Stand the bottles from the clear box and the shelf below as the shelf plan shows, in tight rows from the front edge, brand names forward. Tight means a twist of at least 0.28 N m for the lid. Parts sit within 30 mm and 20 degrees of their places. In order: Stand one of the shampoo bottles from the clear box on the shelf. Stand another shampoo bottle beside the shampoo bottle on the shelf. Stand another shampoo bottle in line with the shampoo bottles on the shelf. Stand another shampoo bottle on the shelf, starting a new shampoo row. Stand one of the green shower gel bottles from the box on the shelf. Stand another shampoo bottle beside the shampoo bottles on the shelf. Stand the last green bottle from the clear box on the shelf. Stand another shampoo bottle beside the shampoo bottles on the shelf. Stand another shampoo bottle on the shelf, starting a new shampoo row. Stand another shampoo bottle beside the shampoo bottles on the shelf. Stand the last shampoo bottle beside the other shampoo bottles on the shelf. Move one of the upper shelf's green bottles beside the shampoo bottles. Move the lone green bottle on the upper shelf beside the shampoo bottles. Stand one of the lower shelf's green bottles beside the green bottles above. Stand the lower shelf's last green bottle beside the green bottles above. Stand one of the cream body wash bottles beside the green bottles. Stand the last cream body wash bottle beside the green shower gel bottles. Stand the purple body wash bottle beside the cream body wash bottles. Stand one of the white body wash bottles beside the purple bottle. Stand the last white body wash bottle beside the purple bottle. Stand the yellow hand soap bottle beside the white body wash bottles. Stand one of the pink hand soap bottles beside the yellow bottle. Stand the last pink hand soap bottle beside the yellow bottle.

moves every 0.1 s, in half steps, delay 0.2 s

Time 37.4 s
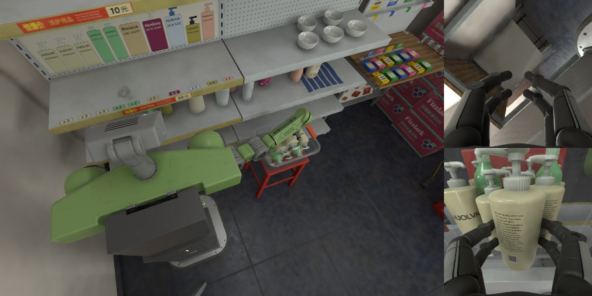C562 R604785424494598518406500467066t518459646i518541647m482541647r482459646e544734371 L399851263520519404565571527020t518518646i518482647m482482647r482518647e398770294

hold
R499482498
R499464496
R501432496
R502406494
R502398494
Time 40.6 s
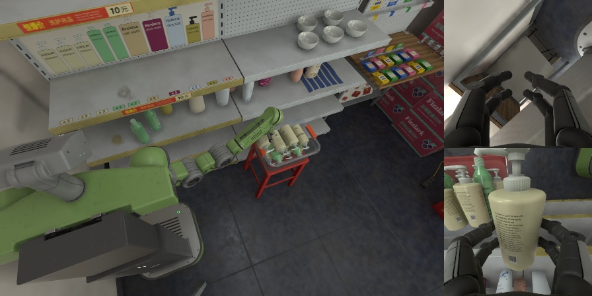C562 R559763408493598518405499467065t518460646i518541647m482541646r482460646e500723357 L353851248520519404565571527020t518518646i518482647m482482647r482518647e352770279

hold
hold
hold
R501496498
hold
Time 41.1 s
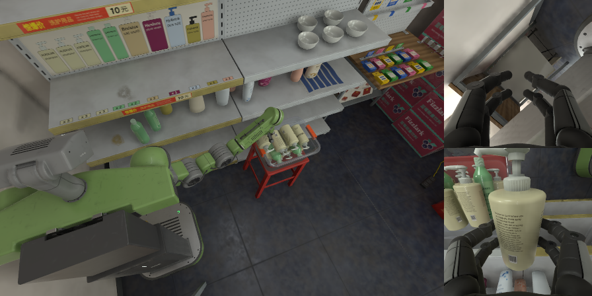C562 R558762408494598518405500467065t518460646i518541647m482541646r482460646e500723357 L353851248520519404565571527020t518518646i518482647m482482647r482518647e351770279

R495494494499504502500
R494500484502518509500
R495508474501532517500
R495514467503544524500
R495510469505552526500
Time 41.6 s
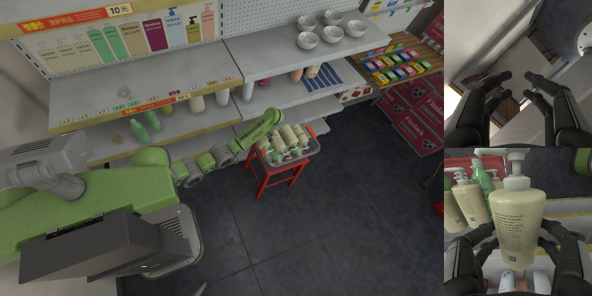C562 R558763406491598519403496476065t518460646i518541647m482541646r482460646e501723355 L353851248520519404565571527020t518518646i518482647m482482647r482518647e351770279

R493502475506554529500
R494488484506554529500
R494474492508554528500
R495458503512554529500
R493436515515554527500
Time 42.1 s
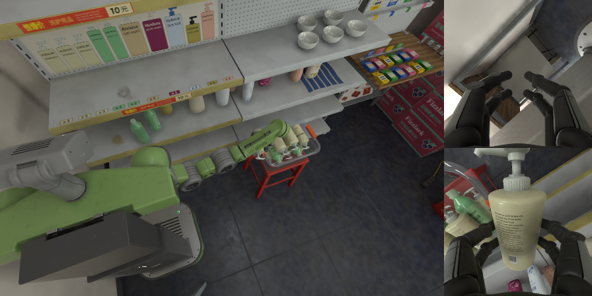C562 R557764401479593531406471521065t518460646i518541647m482541646r482460646e501721347 L353851248520519404565571527020t518518646i518482647m482482647r482518647e351770279

R491412529519552527500
R486392540522546525500
R479380548522538525500
R468376551522530523500e489468503
R457378552523524521500
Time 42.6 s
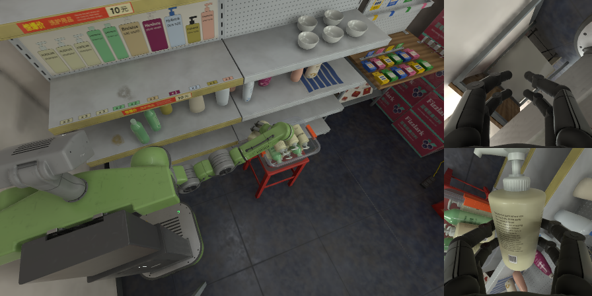C562 R554744409477580556434446551065t518460646i518541647m482541647r482460646e500713344 L353851248520519404565571527020t518518646i518482647m482482647r482518647e351770279

R448384549521518521500
R440386547518514522500
R428392545515510525500
R420396543515508527500
R411404540513504527500
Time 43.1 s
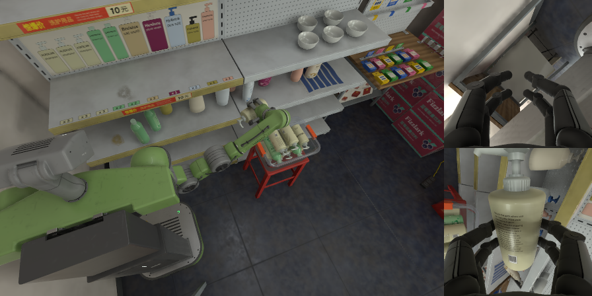C562 R542714423475564573457425551065t518460646i518541647m482540647r482460646e494706346 L353851248520519404565571527020t518518646i518482647m482482647r482518647e351770279

R404412536510500530500
R396418534507498533500e475496515
R391426530504496537500e479508521
R384436526499494539500e480516523
R379444522494490540500e480516525
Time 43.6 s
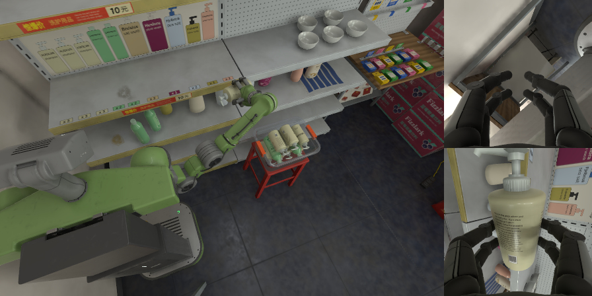C562 R517691433462549578481413545065t518460646i518540647m482540647r482460646e486703349 L353851248520519404565571527020t518518646i518482647m482482647r482518647e352770278

R372454516489488543500e474514525 Le498496508
R369464511484486545500e472514525
R367472506478482546500e471518527
R368482502472480544500e471518529
R370488496466478544500e467518528
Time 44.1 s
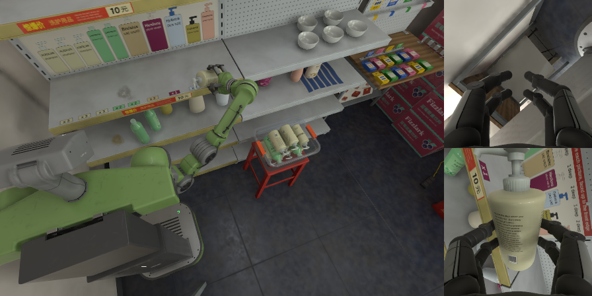C562 R484679438439537570510416553065t518460646i518540646m482540647r482460646e479707356 L353851248520519404565571527020t518518646i518482647m482482647r482518647e351770279

R369494490462476543500e462516522
R371502484459474540500e460518521
R377508480456474535500e459516517
R383512473453472532500e461520518
R388514469452470527500e461520518
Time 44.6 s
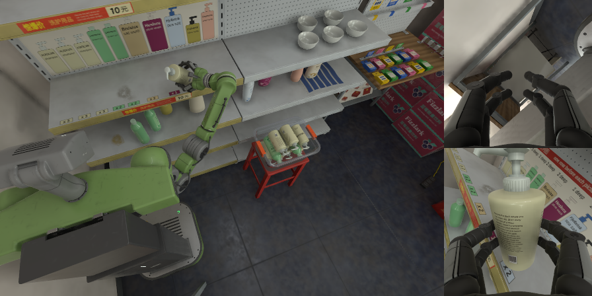C562 R449677436415528544524445580065t518460646i518540646m482540647r482460646e469712361 L353851248520519404565571527020t518518646i518482647m482482647r482518647e352770278

R393518466451468525500
R400518464452470521500
R415518464458472515500
R436514468468478509500
R468506482482488505500
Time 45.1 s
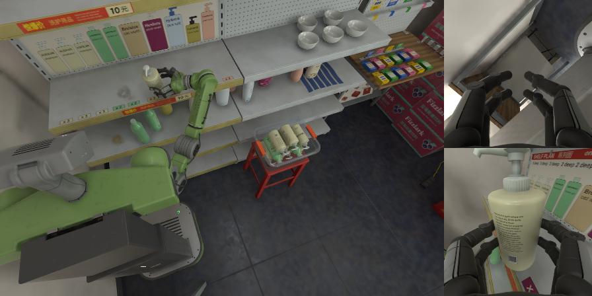C562 R421681428402519510508489599065t518460646i518541646m482541647r482460646e458715364 L353851248520519404565571527020t518518646i518482647m482482647r482518647e352770278

R492502493
hold
hold
hold
R493504510
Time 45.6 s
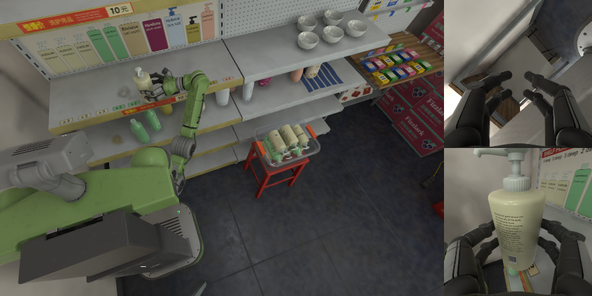C562 R415683425401517501501500600065t518460646i518541646m482541646r482460646e457716364 L353851248520519404565571527020t518518646i518482647m482482647r482518647e352770278

R489512524
R485520535501498498500
R486522540
R484516539502500499500
R486510533
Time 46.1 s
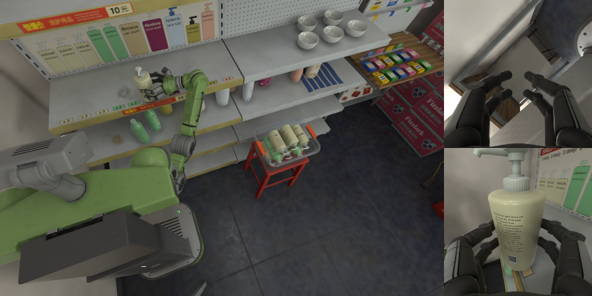C562 R413687431402518499499500600065t518460646i518541646m482541646r482460646e456715368 L353851248520519404565571527020t518518646i518482647m482482647r482518647e352770278

R490502526
R493496517
R496494507
hold
hold
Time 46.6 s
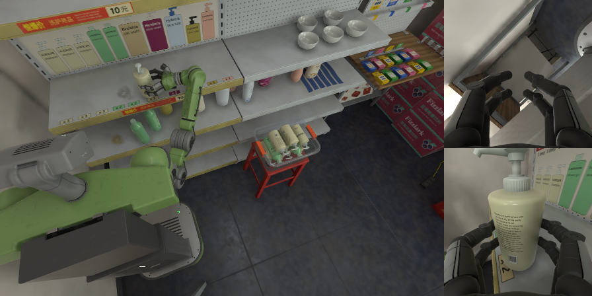C562 R410689439402518500499499600065t518460646i518541646m482541646r482460646e455714373 L353851248520519404565571527020t518518646i518482647m482482647r482518647e352770278

hold
hold
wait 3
R499498496
R499500496
R499504496
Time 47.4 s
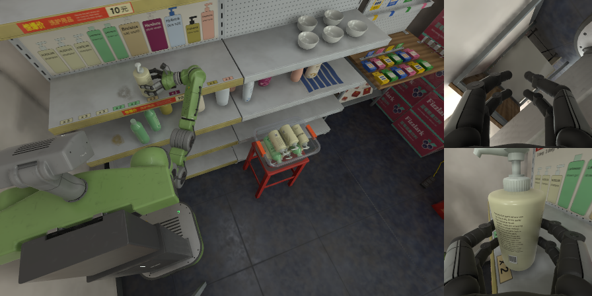C562 R410689439402518500500499600065t518460646i518541646m482541646r482460646e455714372 L353851248520519404565571527020t518518646i518482647m482482647r482518647e352770278

R499506496
R501506496
R501506496
R499508496
R499510498
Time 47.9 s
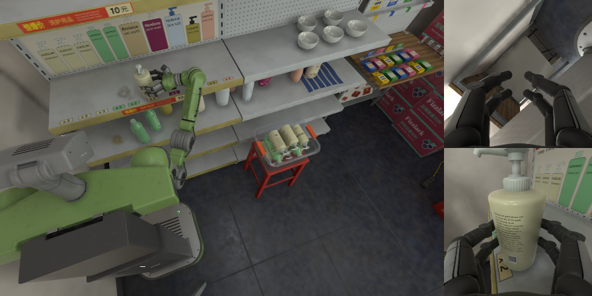C562 R410691438402518500500499600065t518460646i518541646m482541646r482460646e455716372 L353851248520519404565571527020t518518646i518482647m482482647r482518647e352770278

R501496498
hold
hold
hold
hold
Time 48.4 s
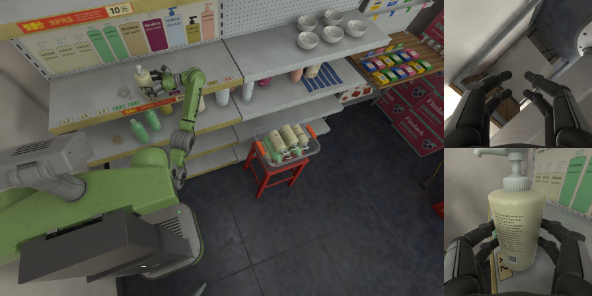C562 R410692439402518500500499600065t518460646i518541646m482541646r482460646e455716372 L353851248520519404565571527020t518518646i518482647m482482647r482518647e352770278

hold
R499498498t500519497i500472494m500472494r500528495
R499498498500502500500t500506499i500490499m500490499r500510499
Rt500499500i500501500m500501500r500499500
Rt500499500i500501500m500501500r500499500
Rt500499500i500501500m500501500r500499500
Rt500498500i500501500m500501500r500498500
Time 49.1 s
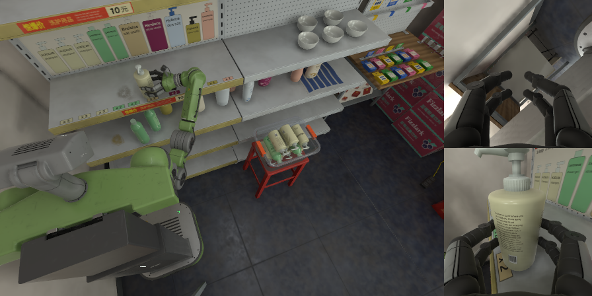C562 R410692439402518501501499600069t518458646i518543647m482543647r482458646e455716372 L353851248520519404565571527020t518518646i518482647m482482647r482518647e352770278

Rt500494500i500505500m500505500r500495500
Rt500489500i500511500m500511500r500489500
Rt500489500i500511500m500511500r500489500
Ri500507500m500507500
Rt500498500
hold
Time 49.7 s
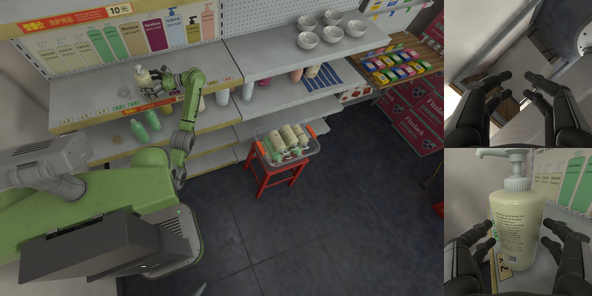C562 R410691438402518501501499600092t518446646i518554647m482553647r482447647e455716372 L353851248520519404565571527020t518518646i518482647m482482647r482518647e352770278

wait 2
R499498498500502500500
R499498496499512498500
R498498493498526493500
R497496491498540491500
R497496491498550491500e485550445
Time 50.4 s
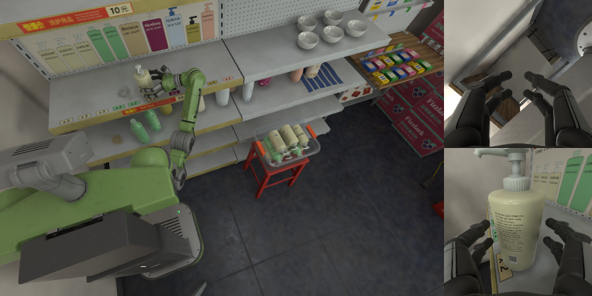C562 R410692439402519506507500600094t518445646i518555647m482555647r482445646e454718368 L353851248520519404565571527020t518518646i518482647m482482647r482518647e352770278

R497496491497554491500e481558451 Le501502498
R495496490495556490500e478552456 Le500498500
R494496492495556490500e474542461 Le498498506
R494496492497554491500
R496496493496550493500
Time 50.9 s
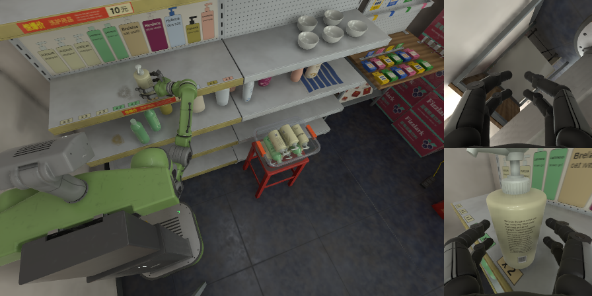C562 R409691438417528548551501586094t518445646i518555647m482555647r482445646e449731355 L353851248520519404565571527020t518518646i518482647m482482647r482518647e352770278

R495496494495548494500
R495496494495548494500
R497498497495546496500
R497498497497544497500
R497498497497542497500
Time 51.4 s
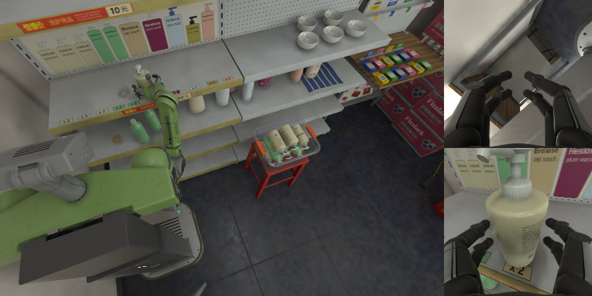C562 R409691438448535578583500556094t518445646i518555647m482555647r482445646e441734347 L353851248520519404565571527020t518518646i518482647m482482647r482518647e352770278

R495498496499542498500
R495498496498544499500
R497500497498544499500
R496500499499546498500
R496500501501550498500
